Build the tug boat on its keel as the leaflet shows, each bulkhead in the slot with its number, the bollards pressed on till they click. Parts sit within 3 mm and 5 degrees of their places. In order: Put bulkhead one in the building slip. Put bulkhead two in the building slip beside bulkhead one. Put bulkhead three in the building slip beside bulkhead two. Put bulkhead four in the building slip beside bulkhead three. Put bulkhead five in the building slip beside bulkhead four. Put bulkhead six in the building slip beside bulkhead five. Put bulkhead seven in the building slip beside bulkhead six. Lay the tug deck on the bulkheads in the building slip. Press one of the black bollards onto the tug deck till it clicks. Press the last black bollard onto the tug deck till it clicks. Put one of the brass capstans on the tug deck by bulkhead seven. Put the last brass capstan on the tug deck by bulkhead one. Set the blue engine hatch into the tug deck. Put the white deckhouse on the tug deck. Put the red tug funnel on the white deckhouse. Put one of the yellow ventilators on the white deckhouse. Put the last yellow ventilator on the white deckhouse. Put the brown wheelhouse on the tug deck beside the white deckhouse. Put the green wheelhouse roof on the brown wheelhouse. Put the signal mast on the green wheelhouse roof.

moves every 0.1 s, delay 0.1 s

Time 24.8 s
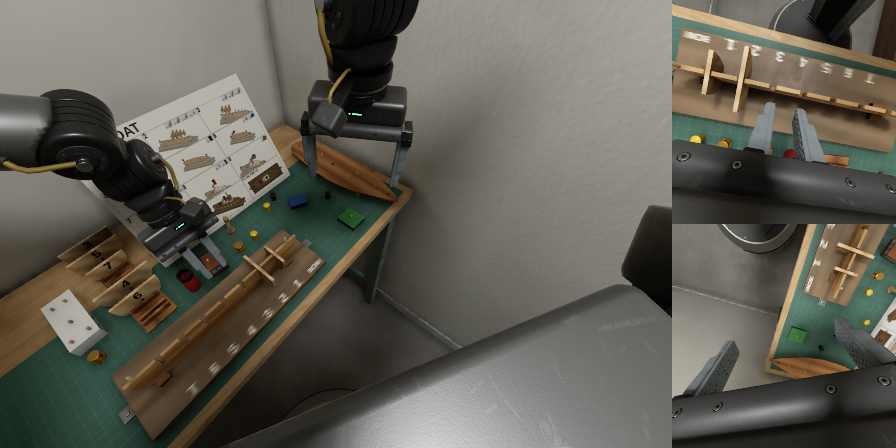C552 R509571333499600500404500530110e568477319 L436615313535591475438502422022e376521285

R520500519500521499500e519513511 L437491496500478500500
R511500511500512499500e510509507 L435500510499471500500
Re503502502 L436507521499466500500
R500500501 L437510525499464500500
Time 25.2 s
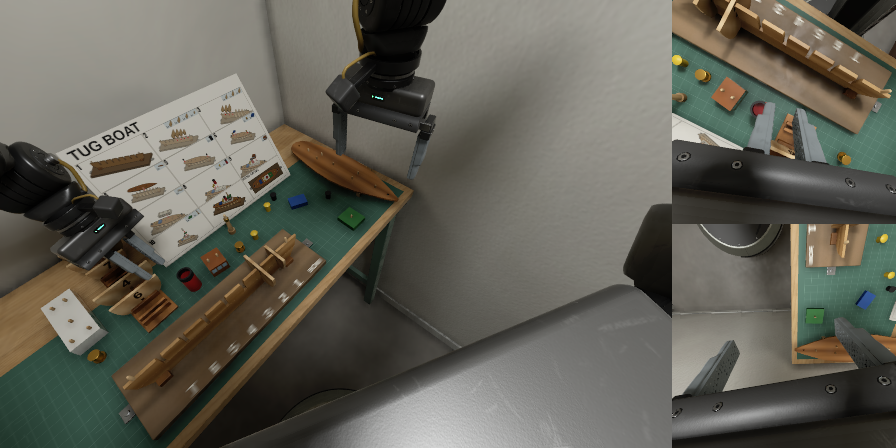C552 R514571338500600499413500549110e573481322 L409614316542590491473503404022e360523267

L437511526499463500500
L437511527499462500500
L437511528500462500500
L435511528500462500500e490523489
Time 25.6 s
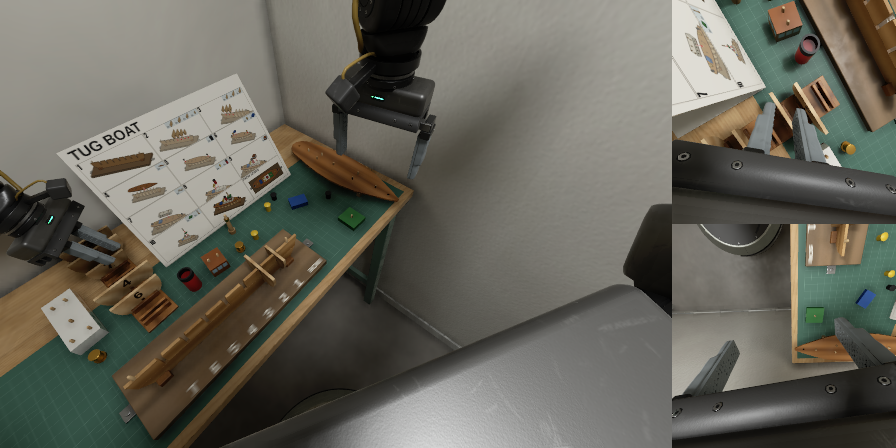C552 R515571338500600500412501548110e573481322 L382618328542590513528501404022e352531259

L436511527500463500500
L437510526500464500500
L442511524500467500500
L460515518500476501500
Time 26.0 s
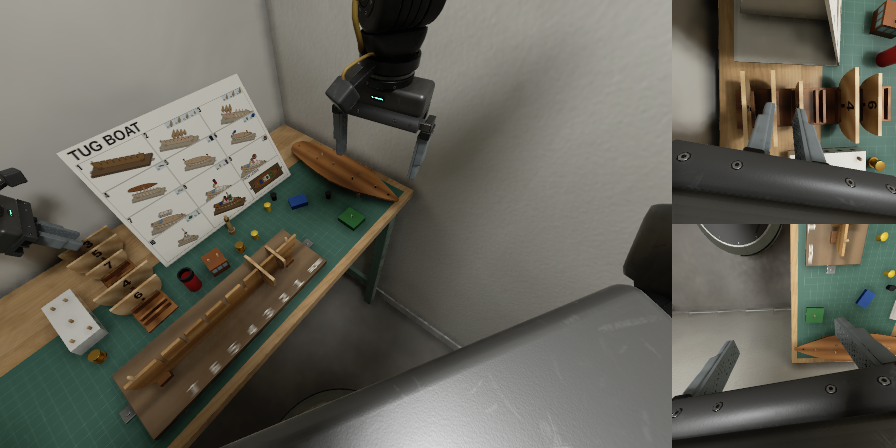C552 R515571338501600500412501548110e573481322 L356623338531590531572499430022e351540258

L479519510500487501500
L492513505
L498505502501498501500
hold
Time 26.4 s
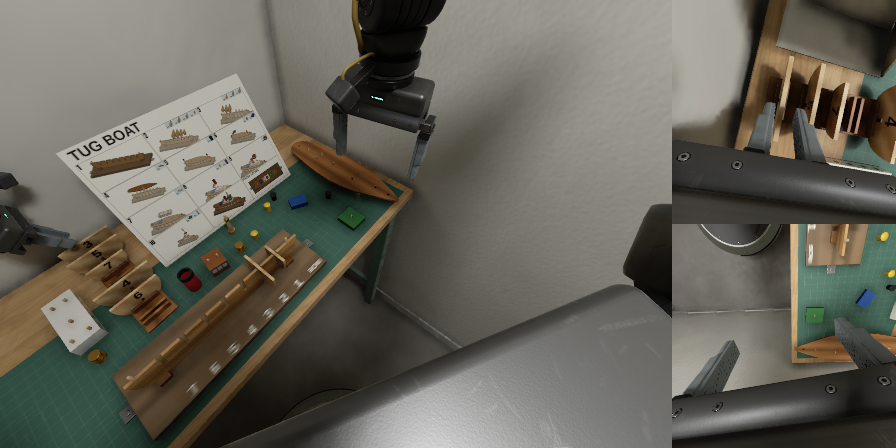C552 R515571338501600500412501548110e573481322 L350628341526590535580500440022e351543259

L501500500500500500500
L501499500
L500500500
L500501500
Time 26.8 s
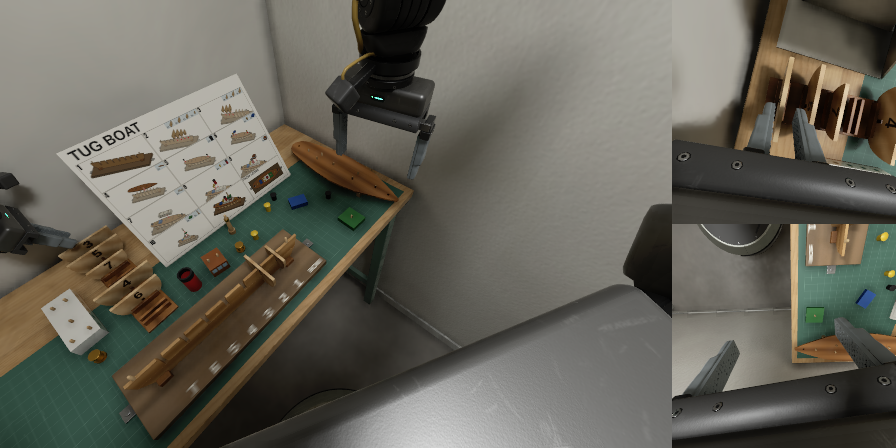C552 R514571338500600500412501548110e573481322 L350628341526590535580500440022e351543259

L500505500
L500510500
L499515500
L499517500
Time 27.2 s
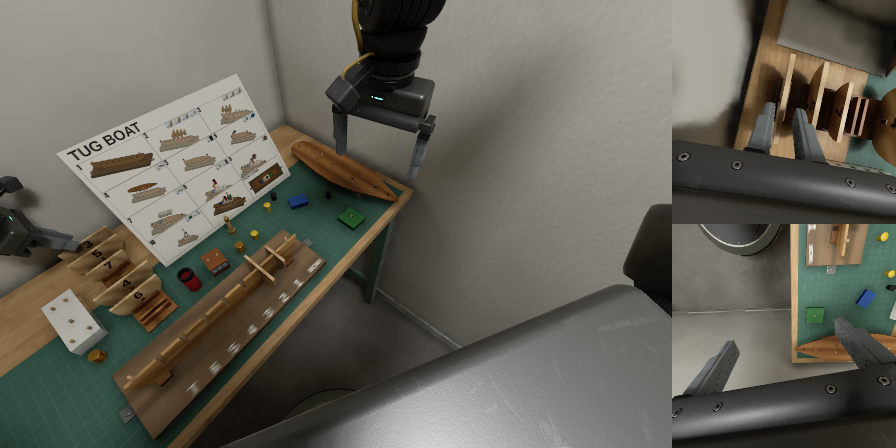C552 R514571338500600500412501548110e573481322 L350632341526590535580500440022e351546260

L500514500
L501509500
L501504500
L500501500
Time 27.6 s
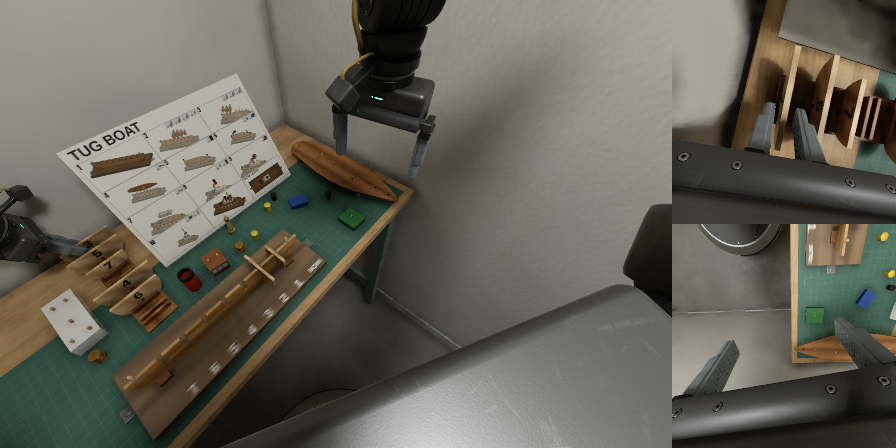C552 R514571338501600500412501548110e573481322 L350637341526590534580500440022e352549261

hold
L500500500500499500478
hold
hold
hold
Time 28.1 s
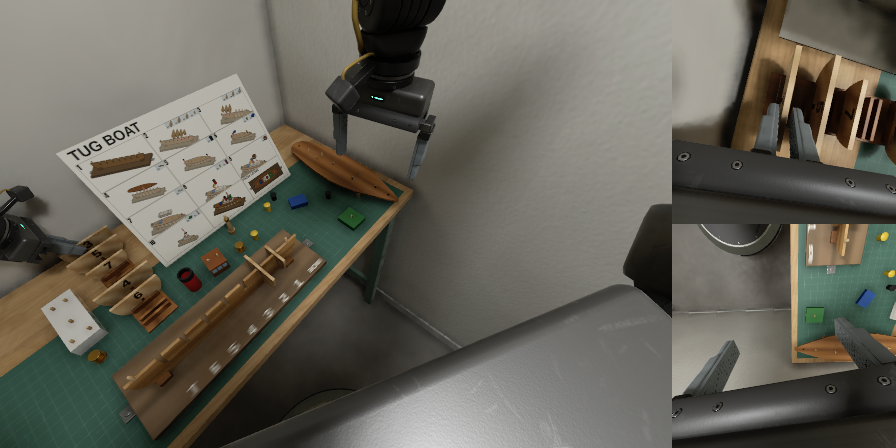C552 R515571338501600500412501548110e573481322 L350637341526590535580500440005e351549261

hold
L500500500
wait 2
L500484500
L502466499
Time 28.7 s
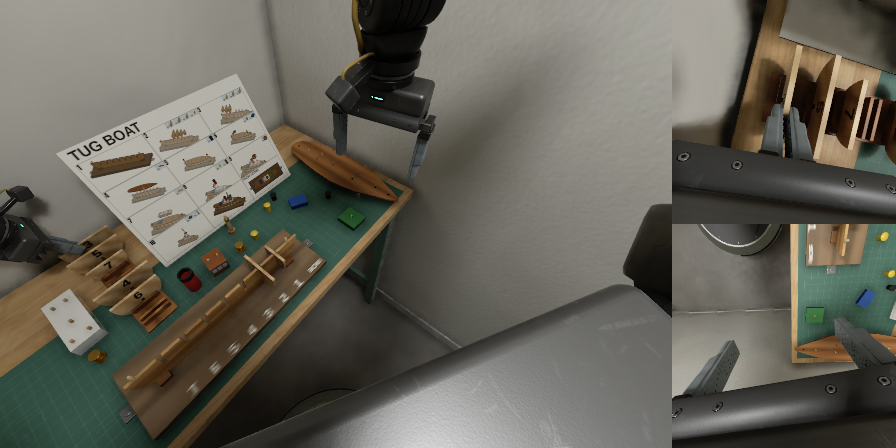C552 R515571338501600500412501548110e573481322 L350635341526590535580500440005e351547260

L507455494500503500500
L516455487499507500500
L531465475499513500500
L544477464498518500500
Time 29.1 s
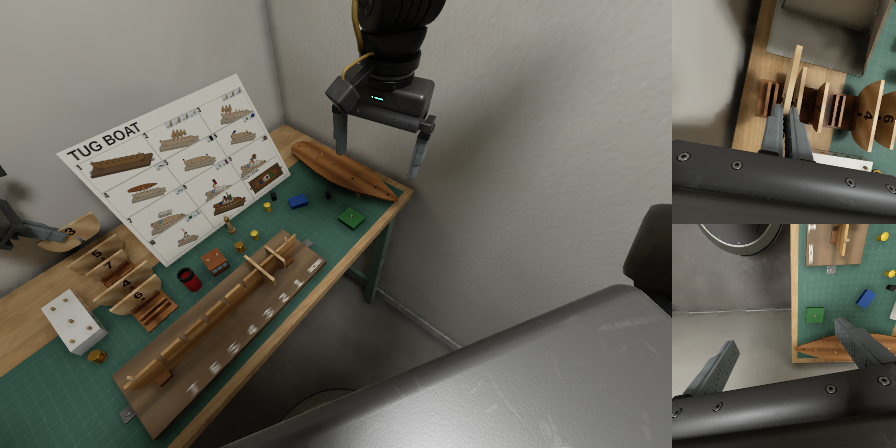C552 R514571338500600500412501548110e573481322 L357617336529590532574500433005e348537253

L551486458498522500500
L556489457498524500500
L560492461498526500500e499488491
L564494468498528500500
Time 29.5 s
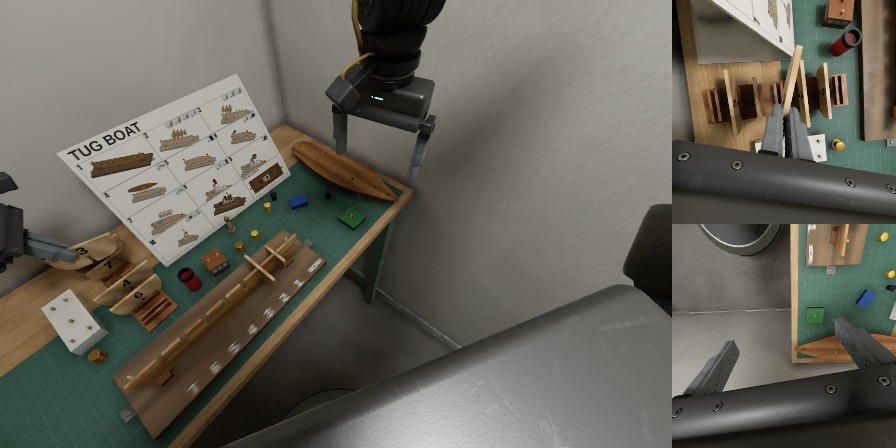C552 R515571338501600500412501548110e573481322 L380612318536591519548500412005e346532245

L567497480499531500500
L569500490499534499500
L570502499499535499500
L569502505500535499500e534490557
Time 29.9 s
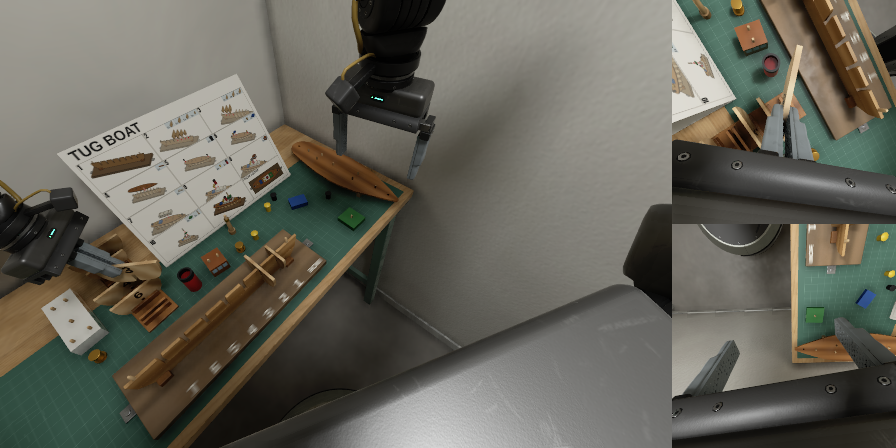C552 R515571338501600500412501548110e573481322 L409611313541591500502499400005e353528259

L568503507500534498500e541491558
L568503507500534498500
L564503507500532498500
L558504507500530498500
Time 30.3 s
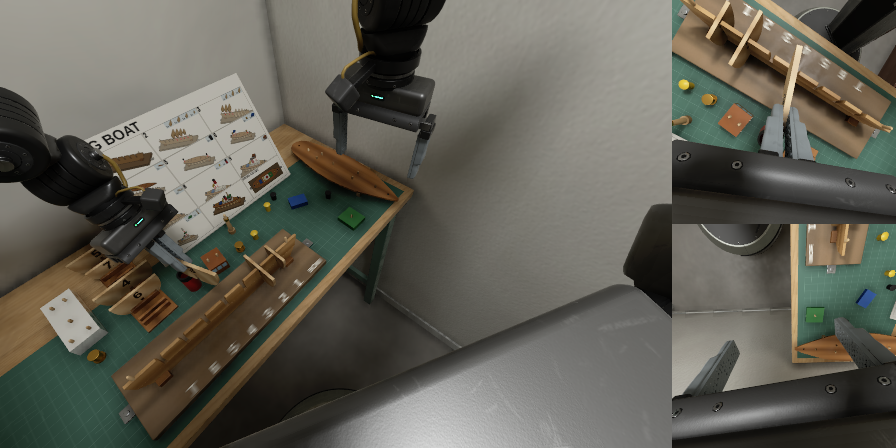C552 R514571338501600500412501548110e573481322 L436612316537590480454499411005e373525283

L541510505500521498500
L521515502500511499500
L507512500
L500505500501501500500
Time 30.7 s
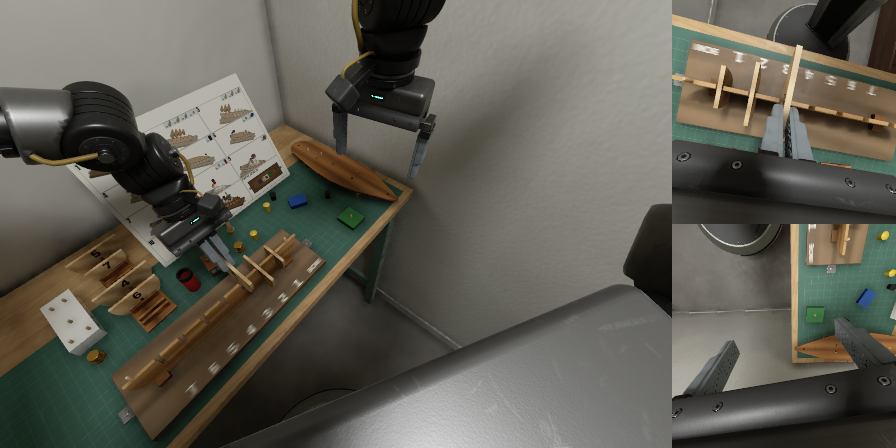C552 R514571338500600500412501548110e573481322 L448617317534590471436500423005e385527293

hold
hold
L501505500
R500500500 L500512500
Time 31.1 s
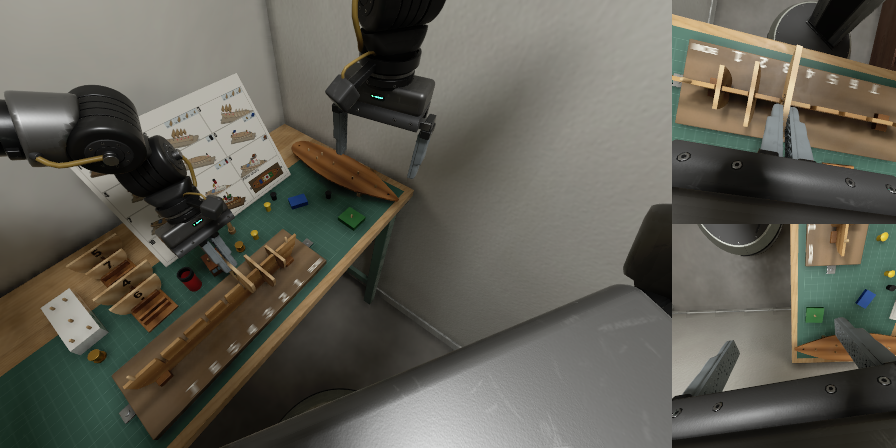C552 R514571338500600500412501548110e573481322 L448618317533590472436500423005e385527294

L499517500
L499518500
L500518499
L501518500
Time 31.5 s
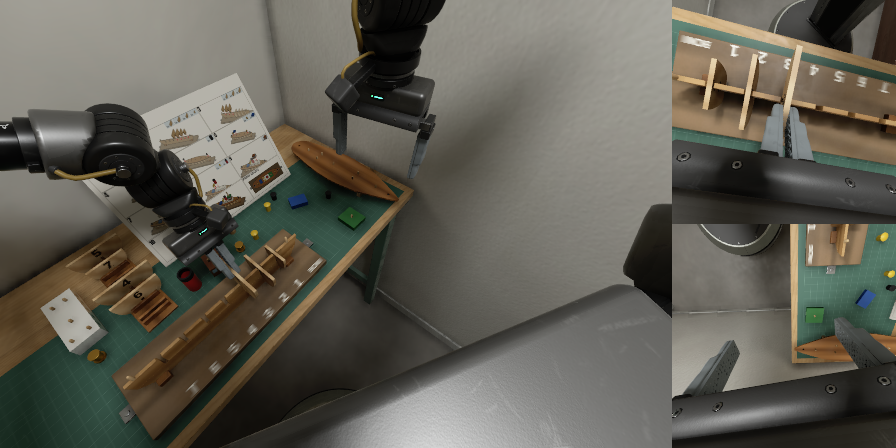C552 R514571338501600500412501548110e573481322 L448625317533590472436500423005e386532295

L500518500
L500517499
L500511500
hold
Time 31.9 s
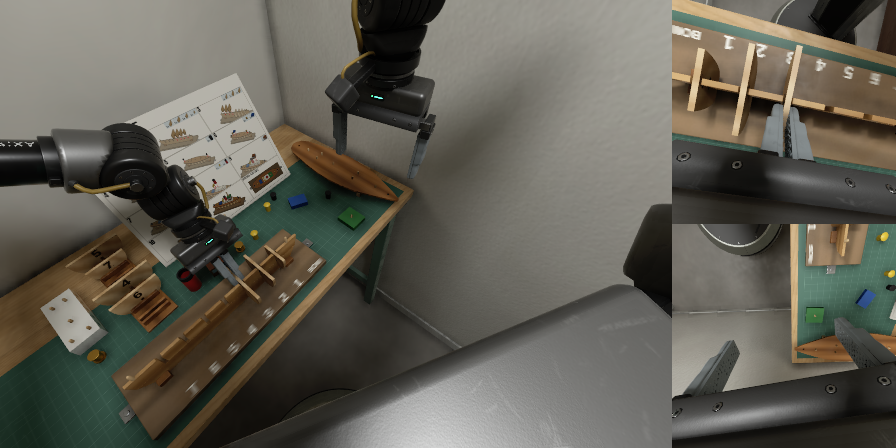C552 R514571338501600500412501548110e573481322 L448632317534590472436500423005e387537296

hold
hold
L500500500500500500513
L500499500
hold
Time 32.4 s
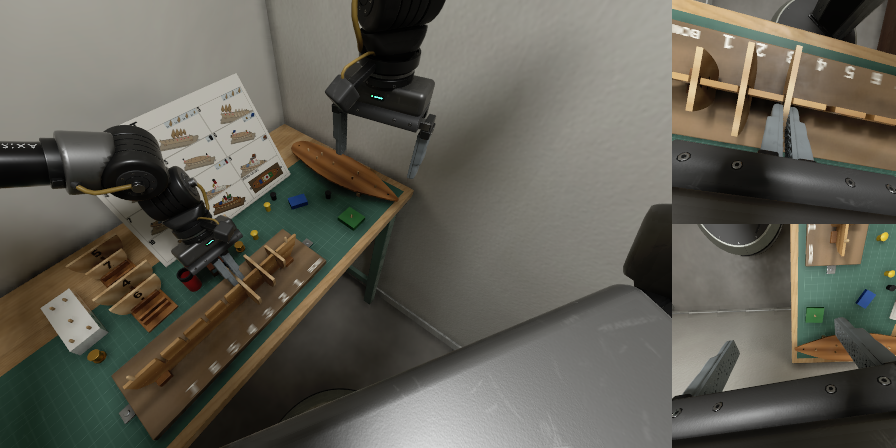C552 R514571338500600500412501548110e573481322 L448632317534590472436500423005e386537296

hold
hold
hold
hold
L499486500500499500500
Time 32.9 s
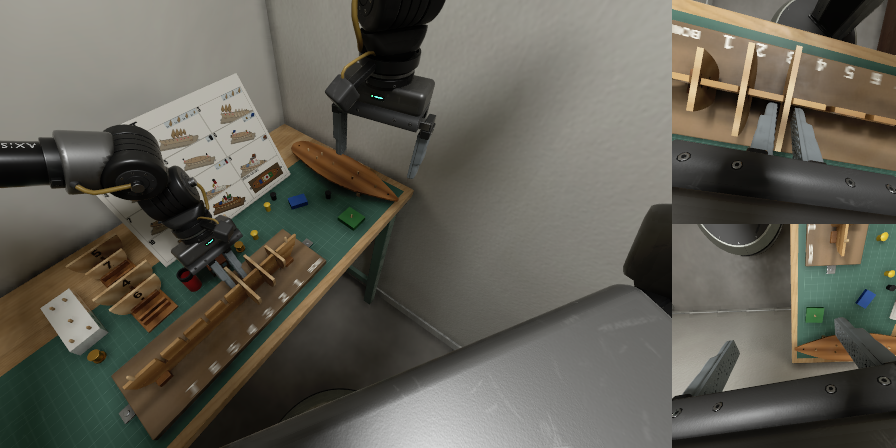C552 R514571338500600500412501548110e573481322 L448632317534590472436500423018e386537296

L496474500501496501504
L484476500502487503500
L470488500503478505500
L458496500503470507500e464494470
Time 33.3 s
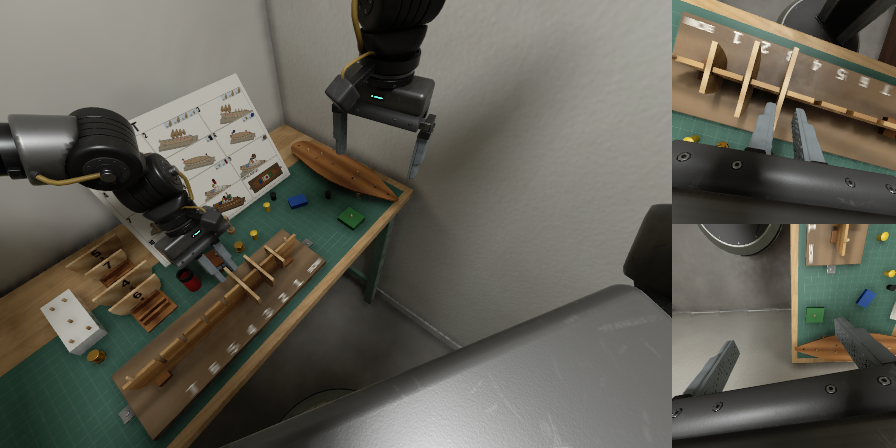C552 R514571338500600500412500548110e572481322 L441623317534592481451500413022e378531289

L451501501503465509500e464494467
L449502501502463510500
L450501500501463510500
L449500499500463511500
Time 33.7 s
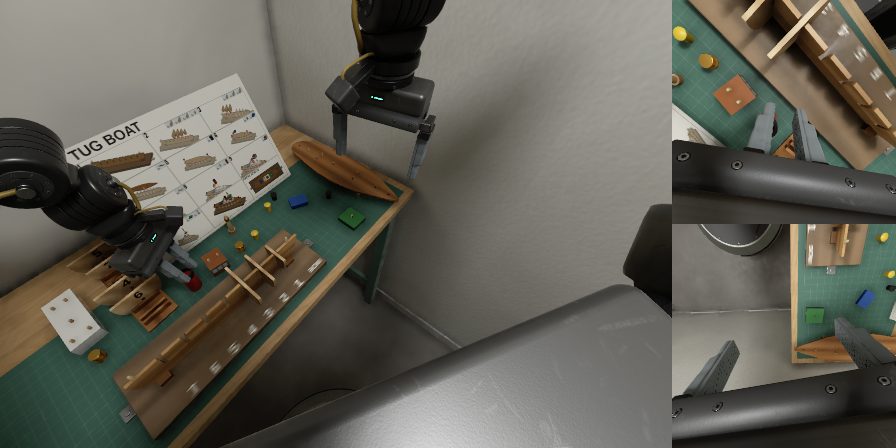C552 R514571338501600500412501548110e573481322 L421624318526597500502500400022e365530276

L448501498498463511500
L448502498496463510500
L449502497495464509500
L451501497495465509500e495495491
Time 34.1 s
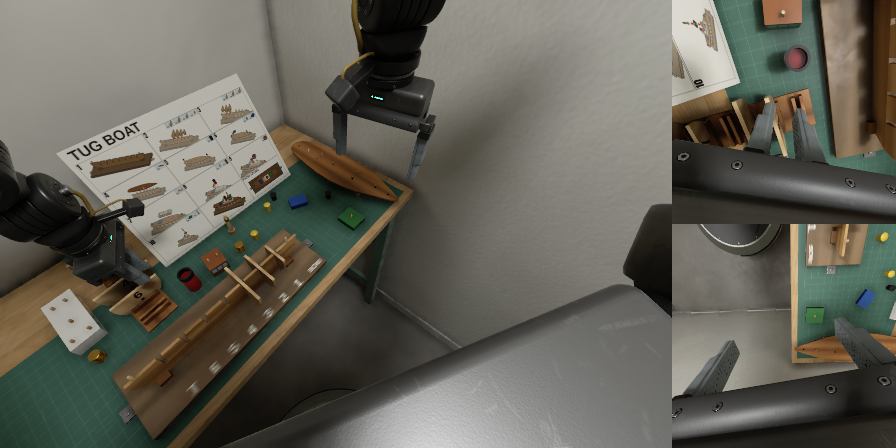C552 R514571338500600500412501548110e573481322 L398624317510599505553499415022e359530269

L455502497494468508500
L468509498495477505500
L483515498497488503500
L493512499499495502500
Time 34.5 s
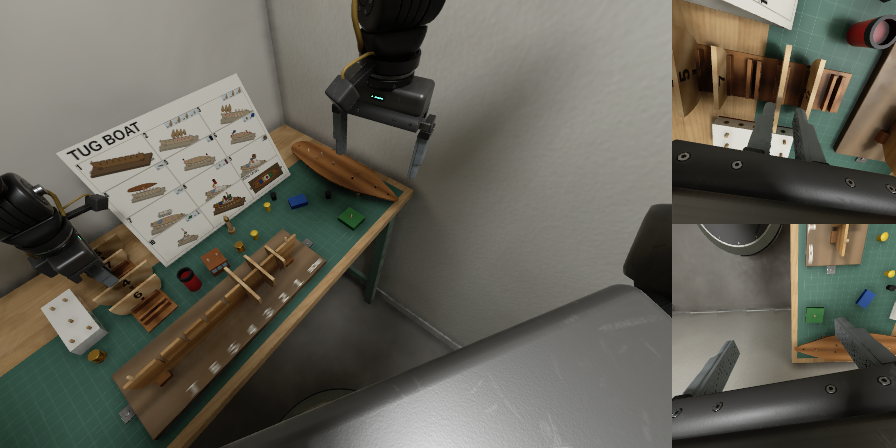C552 R514571338500600500412501548110e573481322 L384628316501600500579499439022e358531268

hold
hold
hold
L500500500
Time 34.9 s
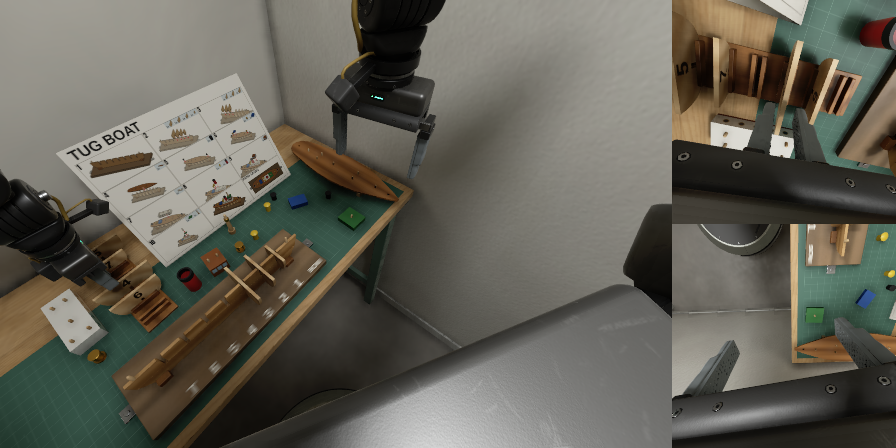C552 R514571338500600500412501548110e573481322 L384629316500600500580500440022e358531268

L500501500
L500506499
L500510499
L499513500
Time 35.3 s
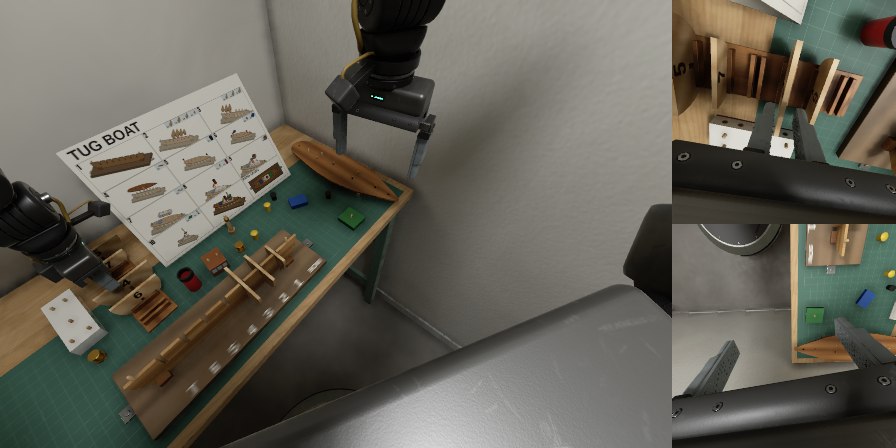C552 R514571338500600500412501548110e573481322 L384631316500600500580500440022e358533268

L500513500
L500511500
L500508500
hold
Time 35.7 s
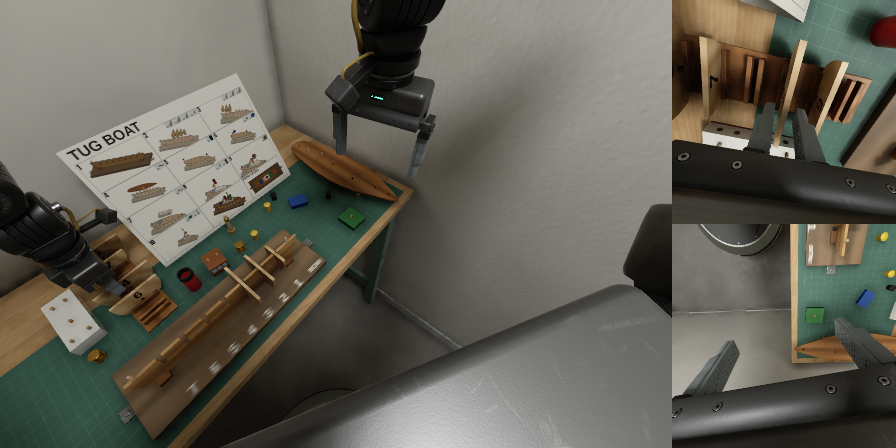C552 R514571338501600500412501548110e573481322 L384636316500600500580500440022e358536269

L500502500
L500500500
L500500500500500500478
hold
hold
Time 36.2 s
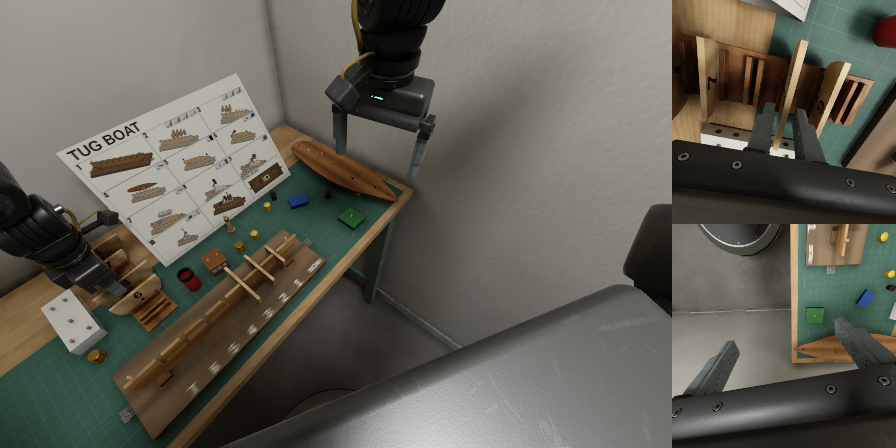C552 R514571338501600500412501548110e573481322 L384636316500600500580500440008e358536269

hold
hold
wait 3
L501486500
L501471499
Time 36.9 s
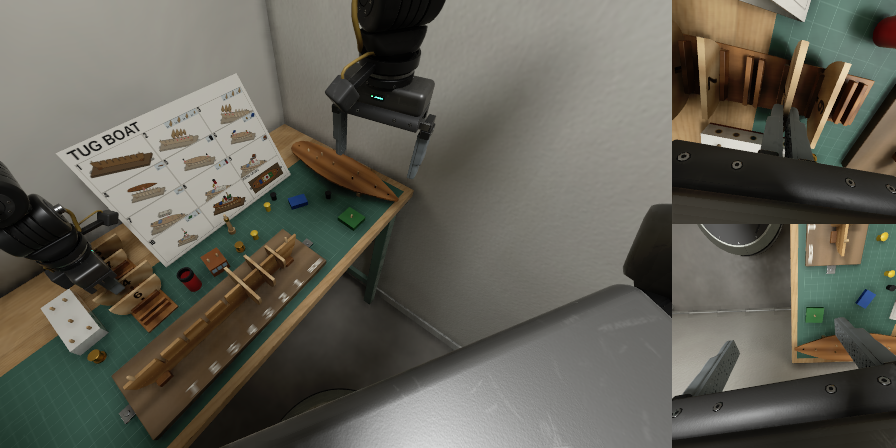C552 R514571338501600500412501548110e573481322 L384635316500600500580500440005e358535269

L505459499500504500500
L511457498500509500500
L523465497500518500500e509473502
L534478496499527500500
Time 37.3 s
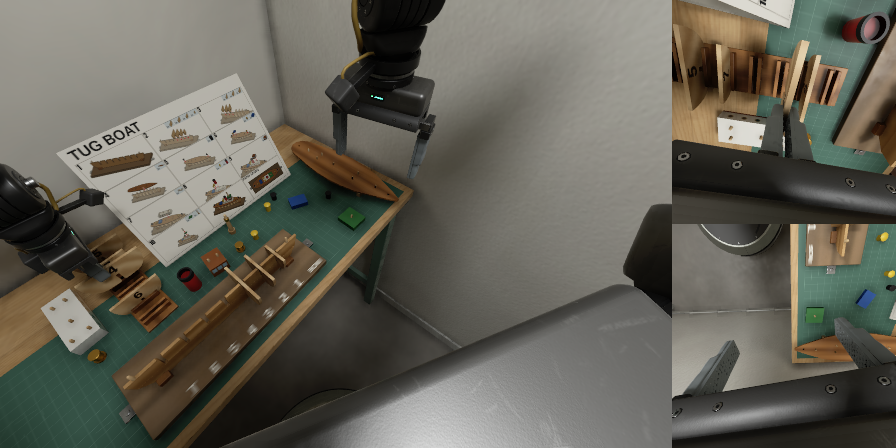C552 R514571338501600500412501548110e573481322 L389618315500600501571501429005e359525267

L540489496499532500500
L543495495500534500500
L543497495500535500500
L543497494500535500500
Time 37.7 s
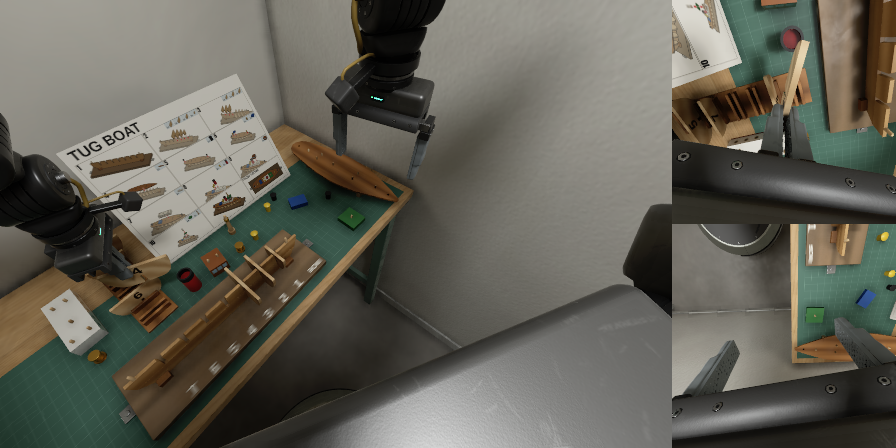C552 R514572338501600500412501548110e573481322 L406615313500600501528501404005e366520274

L543497494499535499500e524491521
L544498495499535499500
L544497495500535500500
L543498495500535500500
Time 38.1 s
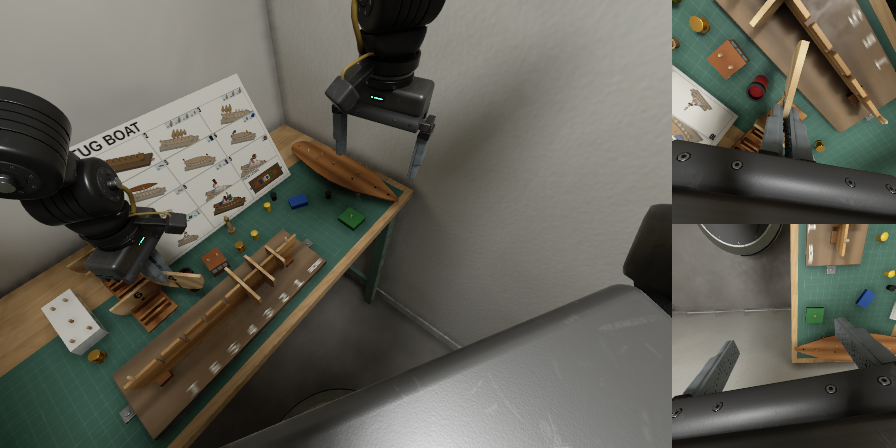C552 R514571338501600500412501548110e573481322 L425614310500600500476500403005e377517284

L540498495500533500500
L536500495499529499500
L525507497500520499500
L514514498500511500500
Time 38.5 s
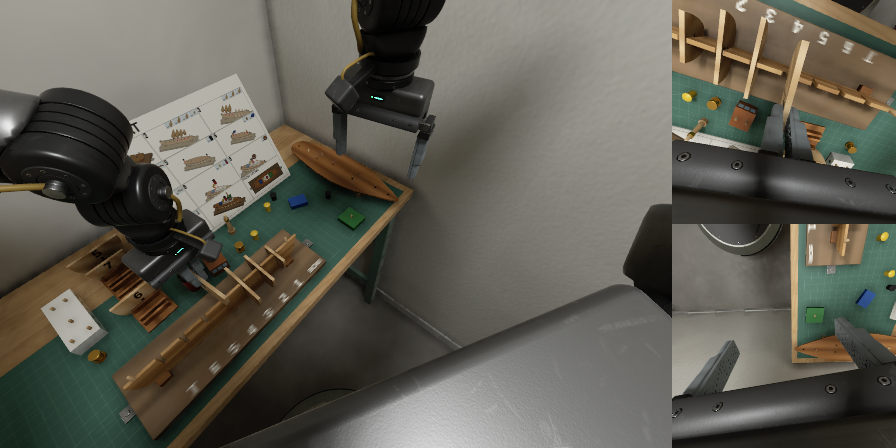C552 R514571338500600500412501548110e572481322 L439615309500600500439500421005e388516291

L505511499500504500500
hold
hold
hold
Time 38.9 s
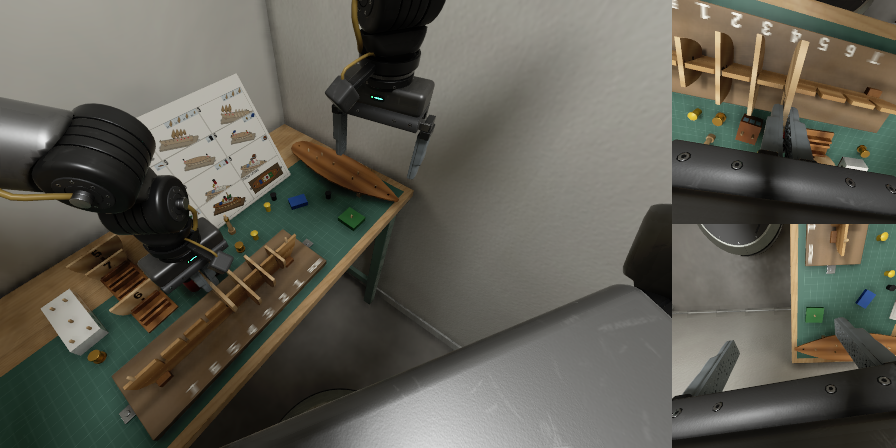C552 R514571338501600500412501548110e573481322 L441618308500600500436500423005e389519293

hold
hold
L500506500e502501502
L500512500
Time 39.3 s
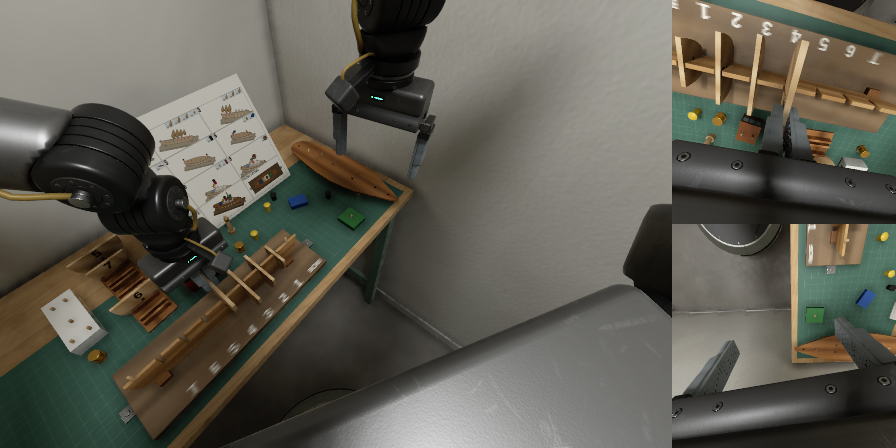C552 R514571338500600500412501548110e573481322 L441618308500600500436500423005e390519293

L500516500
L500518500
L500519500
L500519500
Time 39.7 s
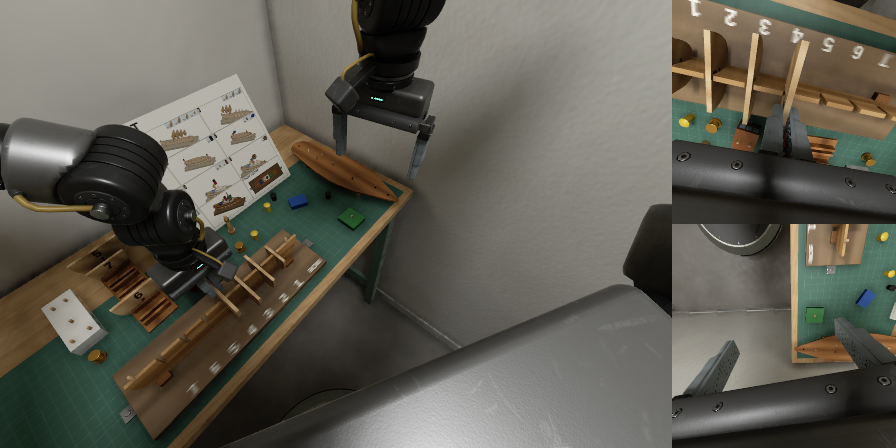C552 R514572338500600500412501548110e573481322 L441626308500600500436500423005e390525295

L500518500
L500516500
L500510500
hold
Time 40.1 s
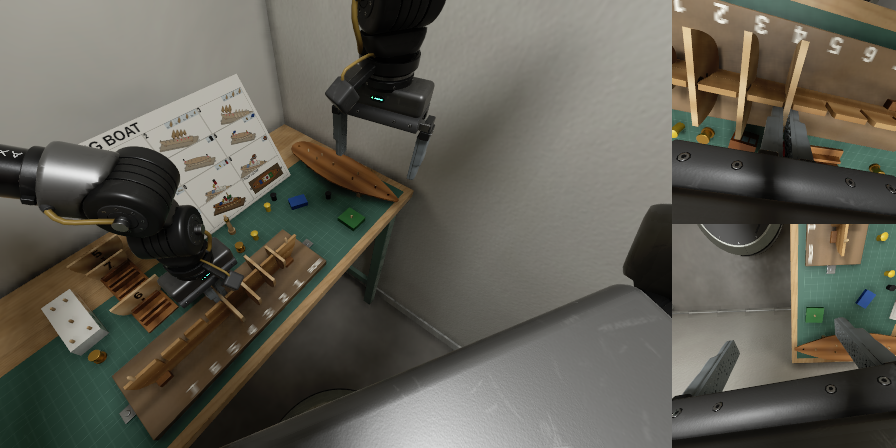C552 R514572338500600500412501548110e573481322 L441632308500600500436500423005e390530297

hold
L500500500500500500513
hold
L500499500
hold
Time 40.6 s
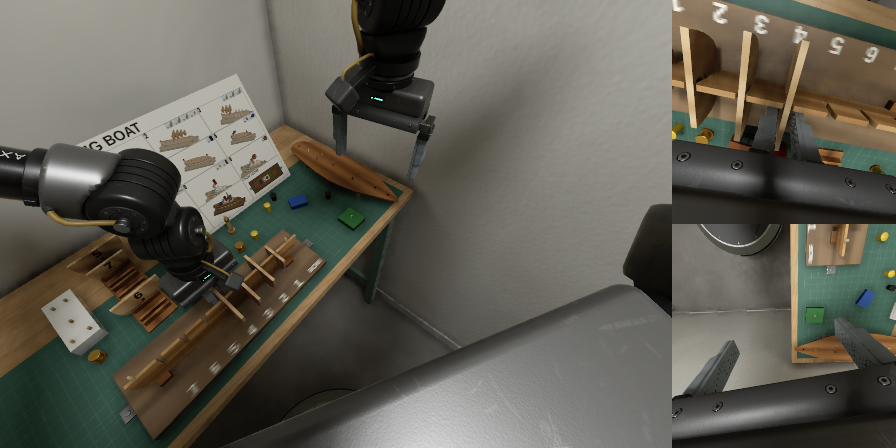C552 R514572338500600500412501548110e573481322 L441632308500600500436500423018e390530297

hold
hold
hold
hold
L500484500
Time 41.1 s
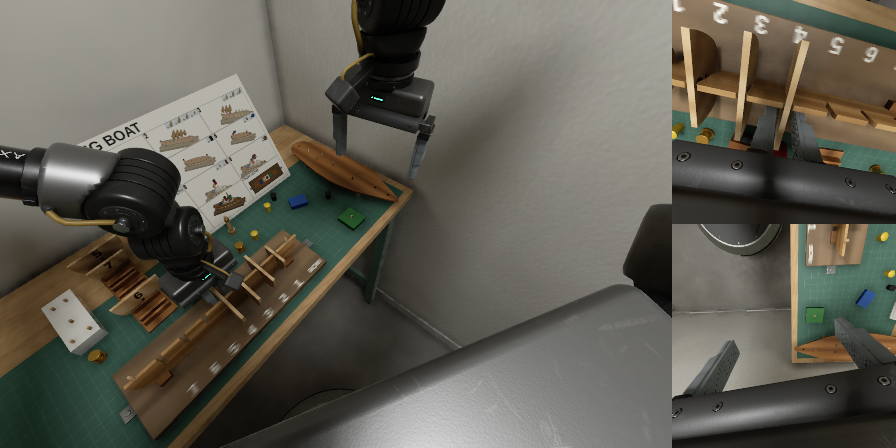C552 R514572338500600500412501548110e573481322 L441632308500600500436500423018e390530297

L498469500500499500504
L488466502499493498500
L475472506497485496500
L458484511496476494500e460493468
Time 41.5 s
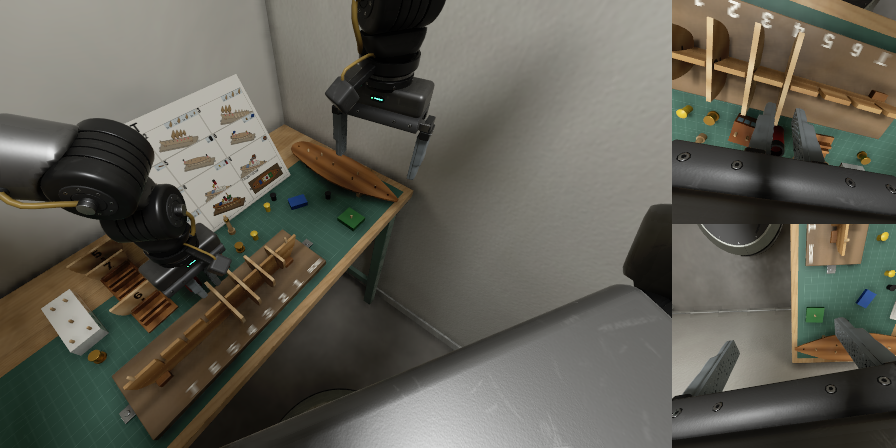C552 R514572338500600500412500548110e572481322 L435619310503600498445500416022e383521290

L445495515496469492500
L439500517497466491500
L438500518498465491500
L438499519500465491500
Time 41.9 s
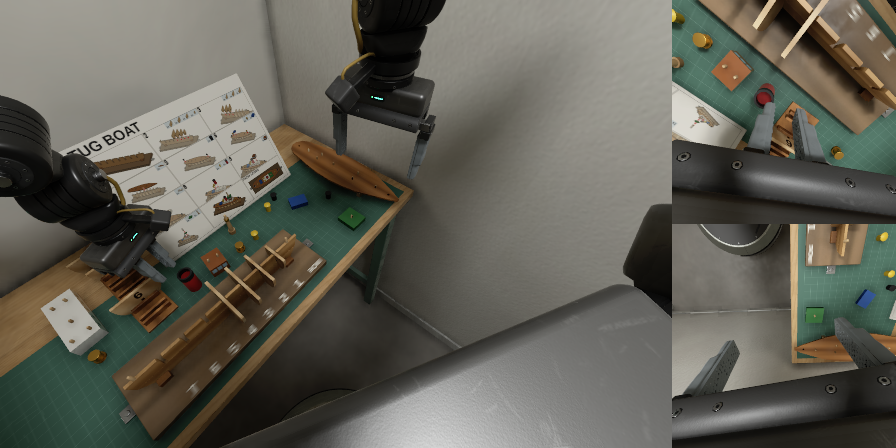C552 R514571338500600500412501548110e573481322 L411618317517599498490500400022e364525274

L439499519501465491500
L439499520502465491500
L438499520503465491500
L437499521505465492500
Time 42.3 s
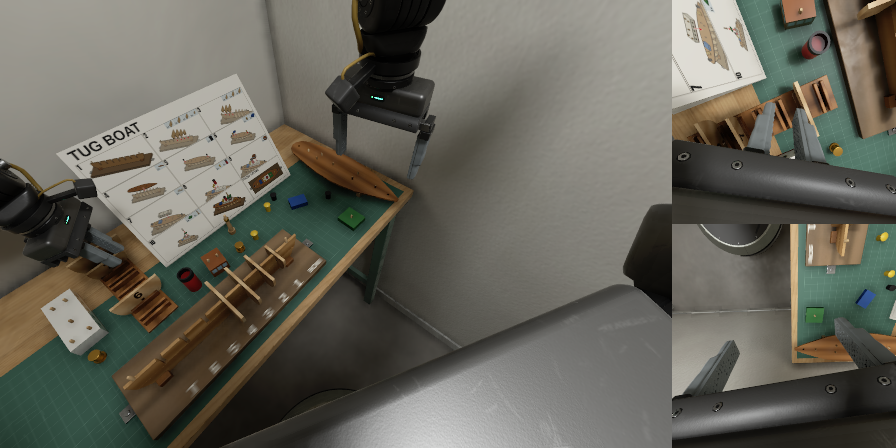C552 R514571338500600500412500548110e573481322 L385617326528595512541500409022e352532259

L439500521506466493500e486513475
L445507518506470494500e490514482
L455515515505476495500
L473524510504485498500
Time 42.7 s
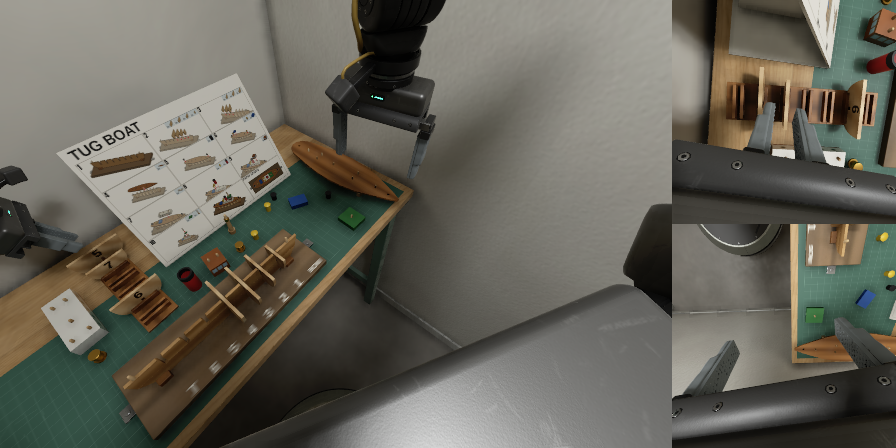C552 R514571338500600500412500548110e573481322 L362620333528591532576499435022e348539251

L489528505502493500500
L499519502
L501507501
hold
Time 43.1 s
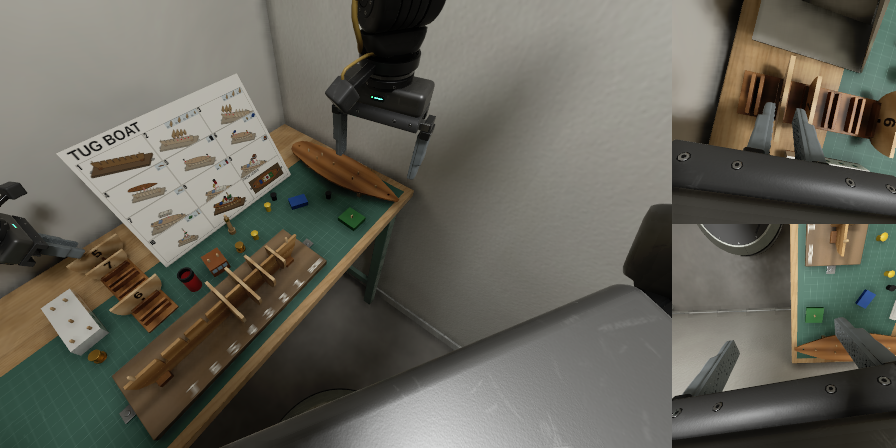C552 R514571338501600500412501548110e573481322 L358628335526590535580500440022e347544251

hold
hold
hold
L500505500
